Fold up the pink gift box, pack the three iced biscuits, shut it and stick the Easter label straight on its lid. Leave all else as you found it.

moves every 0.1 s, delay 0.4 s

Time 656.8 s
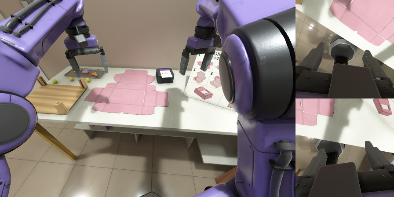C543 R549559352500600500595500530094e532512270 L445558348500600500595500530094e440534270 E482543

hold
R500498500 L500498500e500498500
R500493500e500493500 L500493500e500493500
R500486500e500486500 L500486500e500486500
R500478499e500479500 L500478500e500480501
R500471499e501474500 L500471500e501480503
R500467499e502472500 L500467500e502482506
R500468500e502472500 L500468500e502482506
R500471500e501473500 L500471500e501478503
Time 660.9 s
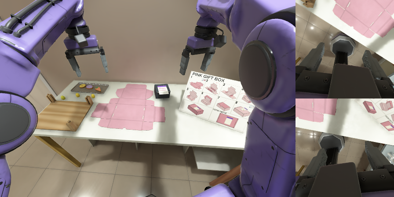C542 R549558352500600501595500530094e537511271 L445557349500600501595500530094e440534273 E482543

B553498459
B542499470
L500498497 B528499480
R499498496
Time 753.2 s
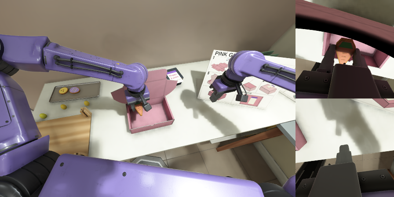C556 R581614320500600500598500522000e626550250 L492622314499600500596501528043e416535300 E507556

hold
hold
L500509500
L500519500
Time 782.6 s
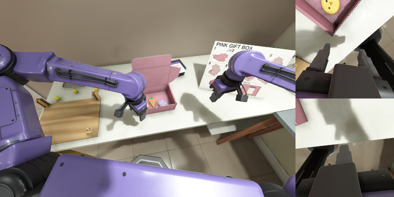C556 R581614320500600500598500522000e627550250 L488625307500600500565500424068e407547303 E507556

hold
R498500504502497501500 L492500505502502499500
R496500510503493501500 L484500513505505497500
R492499517506487502500 L470500523509509495500
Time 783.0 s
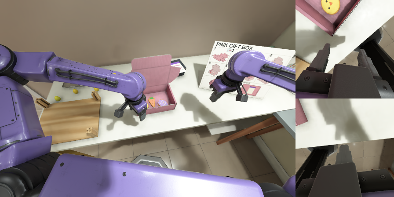C557 R581614320500600500598500522000e627550250 L488625307500600500565500424068e407547302 E507556

R489498522507483502500 L461500530512512494500
R486498525509481503500 L455500535514514493500e444529461
R487498527509480504500 L456500537515515493500e448534457
R488498527510480504500 L459499540515515493500
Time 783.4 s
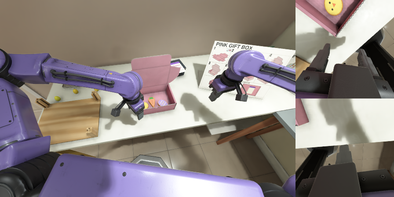C556 R580614322499600502596501527000e626550250 L485625310502600503563501422068e404547301 E507556

R488498527509480504500 L464497543515514493497
R488498527510480503500 L470493547515514493500
R488499527509481504500 L476489549515514493494
R488499527510480504500 L482484551515515493500
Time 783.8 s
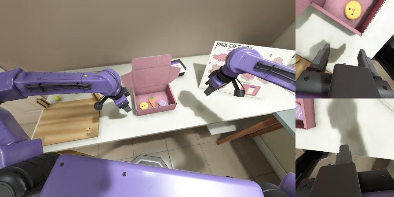C556 R576613331494599511588500548000e625551254 L470625322513597518549510413068e386556289 E507556

R488499527509480504500 L487479551515515493495
R488498527510480504500 L490475551515515493500
R488498527509481504500e495510513 L491474550515514493500
R487498527510481504500e495512513 L492478542513511494500
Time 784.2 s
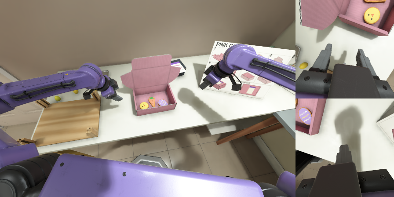C556 R572613340486597520574497568000e624553258 L460622338526591532535521409061e376564276 E507556

R487498526509480504500e494512514 L494483531510509495500
R487498526510480503500e493511514 L498490518506505497500
R488498526510480503500
R488498526510480503500 L501499501
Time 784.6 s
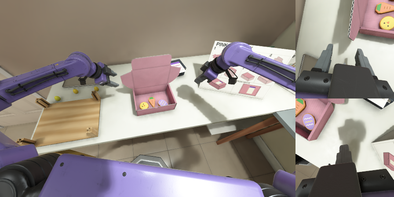C556 R568612350476594526555491583000e622555262 L456614356540582541521535409056e375565274 E507556

R488498526509480504514
R487498526509480504500
R487498526509480504527
R487498526510481504500
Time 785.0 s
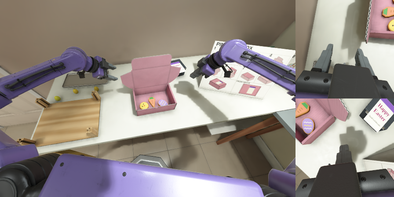C556 R563611359466589529534483592000e620559267 L455610363546577544517541410056e375565275 E507556

R488498527510481504516
R488498527510481504500
R489498526509481503508
R490498522508484503500
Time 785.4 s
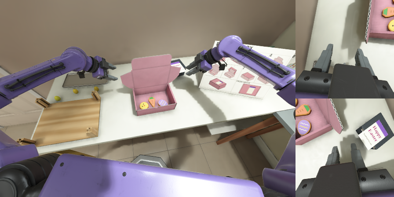C556 R559611369455585528511474596030e615563274 L455610362546577544517541410056e375565275 E507556

R492499516506487502500
R495499509
hold
R500500500501500500500
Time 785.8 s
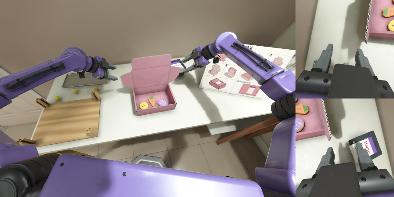C556 R555610378445579526490463593054e607567282 L455610362546577544517541410056e375565275 E507556

hold
hold
R493500499 L506500502
R486500497 L513500503
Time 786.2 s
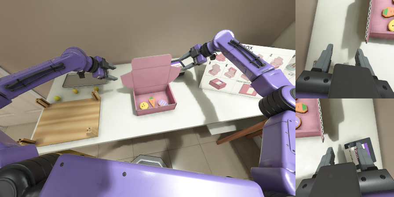C556 R553610381441578524483460590054e602569286 L455610362546577544517541410056e375565275 E507556

R480499496 L519500504500501500500
R480500495e500502500 L520500503
R487499492 L515500498e504498507
R495500488 L510500491e500501500
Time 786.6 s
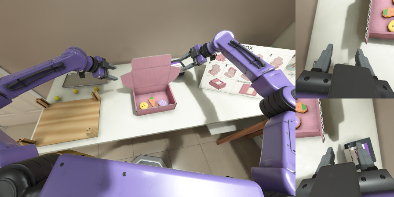C556 R552610381441577524483459590054e602569286 L456610363546577544517541410056e375565275 E507556

R501500484 L505500485e496506494
R501499481 L505498483
R499499480 L508499481
R498500479499500500500 L510500482
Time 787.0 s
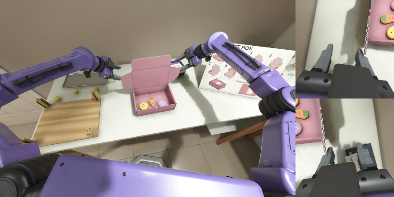C556 R546610379442577524483459590054e602570285 L462611363546577543516541410056e378563280 E507556

R494501480496500500500 L514501484496500499500
R488502481492500499500 L517502487492500498500
R482503484487500500500 L522503491488500495497
R480505488484499501500 L522505496486500493500
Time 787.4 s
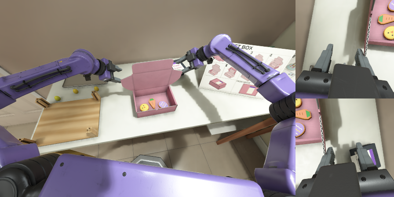C556 R547610373442578525483459590054e608569281 L464610357546577544516541410056e377565278 E507556

R477506492482499503500 L523506500484501490500
R476506494481499504500 L523506503484501489500
R476507497481499505500 L522506506485501488500
R478507499482499506500 L520507507486500488500
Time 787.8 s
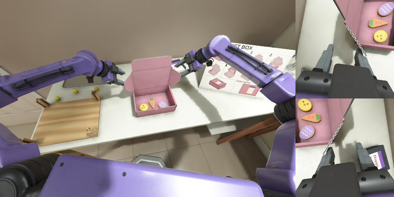C556 R543611367442580516482468593054e609568280 L470611353548580536517532407053e378564279 E507556

R481506501485500506500 L516506508488500489500
R484504501488500505500 L513504507491500491500
R489501501493500503500 L510501505
R492500500497500501460 L507499502498500498461
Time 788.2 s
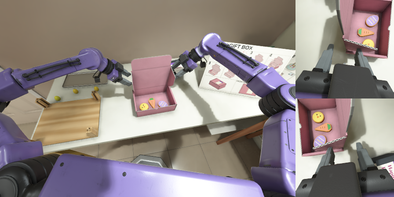C556 R536613364439579497481489598054e601568286 L477613354559579520518511402053e382563286 E507556

hold
R497500499500500500460 L502501500500500500460
R499501499
R498502500 L501502500
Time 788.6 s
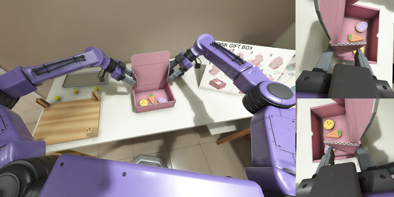C556 R531614365434574487481501598054e592570291 L482614356566574511518499402053e386564290 E507556

hold
hold
R499501500502502500524 L500502501502499500524
R500500500504502501536 L499501501504499501536
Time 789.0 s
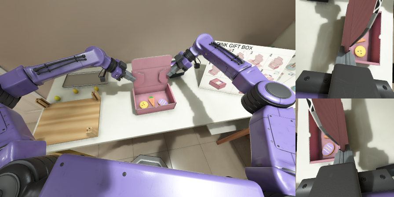C556 R531614365434574486481501598004e591570292 L482614356566574511517499401004e386564291 E507556

R508497502504502501500 L492498500
R515492503503501501510 L486492497502499501510
R524486504501501500500 L475486495
R528484503500501499511 L471481495500500501500
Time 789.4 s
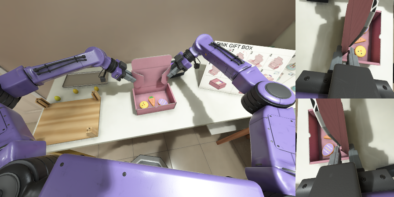C556 R530615365434574487481500598037e591571292 L482615356566574512517500401031e386565291 E507556

R526497491500501495500 L478475497501499506500e492496489
R520513476501500492511e530499482 L492472499503498513500e503486501
R516527464501500489500 L503469501504497518500e512479511
R515531461501500488508 L508469502504497520500
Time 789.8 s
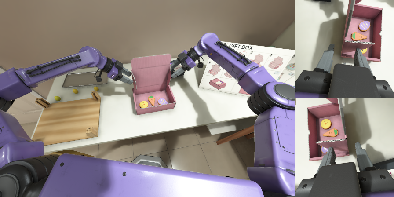C556 R536611366433574491482497598061e595570290 L477612355565574514518503402050e383564288 E507556

R511531464500500488500 L511471504504496520500
R504531469500500488500 L514477505504496520500
R492533480500500488500 L520484506504496520500
R483534491501500488500e491505508 L526490507504497519500
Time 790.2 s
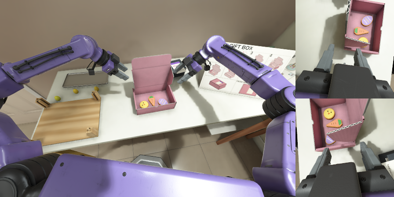C556 R543616358441580492483497598080e604568285 L473602355553583518519509402050e383561286 E507556

R484531498e487508512 L531494507504497519500
R490526500 L531497507504497519500
R497519500500500499500 L532499506504496520500
R500515499 L531499505505496519500
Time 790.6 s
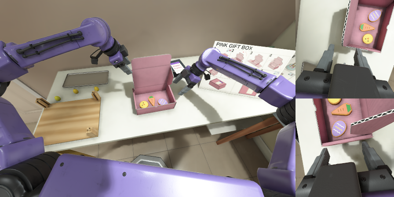C556 R543627348453588492483499599080e611568279 L479594356531592525520519404050e392550293 E507556

R501511500 L526499504504497516500
L519500504503498511460e535491506
L511502500503499506460e518497503
L506503497504500503468
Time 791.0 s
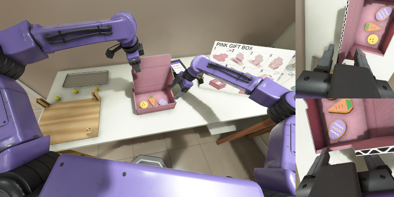C556 R540635348458590493483500599080e607571282 L490594359508595530518528406050e410540300 E507556

L503505495504500501500
L503505498505500501500
L503505505509500502500
L503505512514501503500
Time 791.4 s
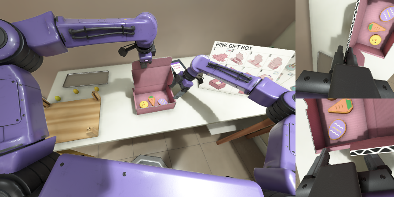C556 R540636348457590492483500599080e607571283 L496593359494594534517535408007e424535304 E507556

L502506515518501504500
L502507514521501504500
L501508513523500505500e506496499
L501509512523500505500
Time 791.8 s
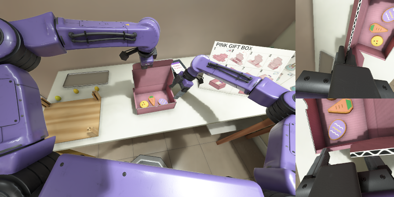C556 R540636349458590493483500599080e607571283 L497593358493591542516542411006e425533303 E507556

L501510512523500505500
L500510513522500505500
L501510513522499505500
L501511513521499505500e521502505
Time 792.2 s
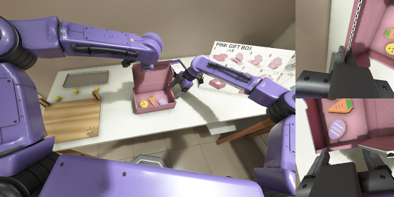C556 R540636349458590493483500599080e607571283 L497594362489576564513565425006e426531302 E507556

L501511512522499504500e524505506
L500511511519499504500e523507507
L501507505507499501500
L503503498493499499500
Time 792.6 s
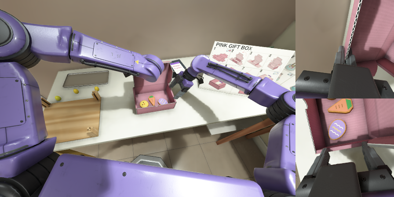C556 R540636349458590493483500599080e607571283 L496596366486554583509584447006e430530302 E507556

L504500492482499497500
L504499490479499496500
L504499490479499496500
L504500490479499496500e485501498
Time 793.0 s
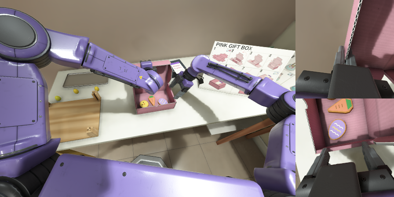C556 R540636349458590493483500599080e607571283 L496597368485536592506593465006e437531303 E507556

L504500490479499496500e486503500
L504501491480499496526
L505501493485500496500
L506499495490500497500
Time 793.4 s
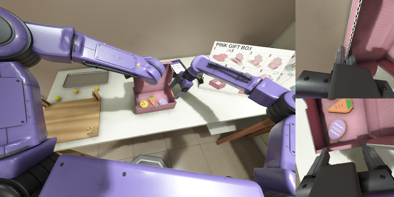C556 R540636349458590493484500599080e607571283 L496596364486556581509583444006e432529301 E507556

L510487490
L515476483
L521467476498500500500e512482487
L524463479495500500520e514484489
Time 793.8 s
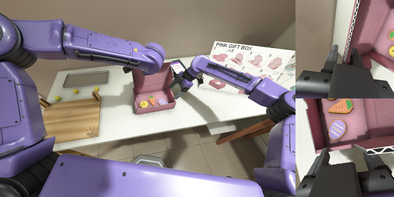C556 R540636348457590493483500599080e607571283 L497595360488573568513569428032e428530301 E507556

L526463500489500498500e518495498
L525467525483500497514e524507509
L515478541479500496500e523518517
L505490545479500496506e521523519
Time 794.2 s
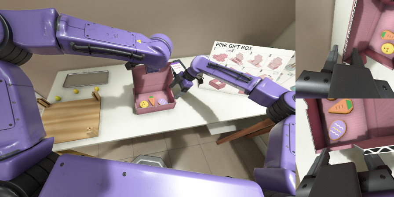C556 R540636348457590493483500599080e607571283 L503586353489575565513566426047e429525298 E507556

L496507540482500496500
L494518533486500497500
L495518522491500498500
hold
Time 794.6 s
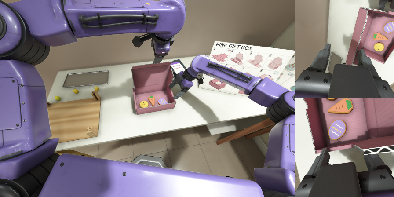C556 R540636348457590493483500599080e607571283 L510575360491587549515550415072e437526299 E507556

hold
hold
hold
hold
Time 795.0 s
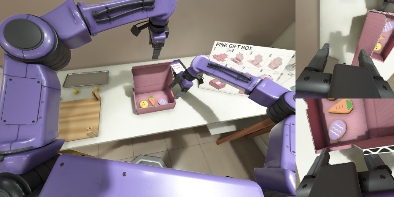C556 R540636348457590493483500599080e607571283 L508579370494594534516534407072e442534305 E507556

hold
L501502503
L501503504
L501503505
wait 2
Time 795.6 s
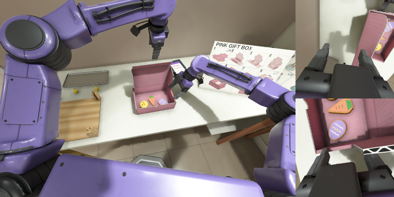C556 R540636348457590493483500599080e607571283 L508579370494594534516534408072e442535305 E507556

hold
L502510497
L503517492
L504520485499500500500
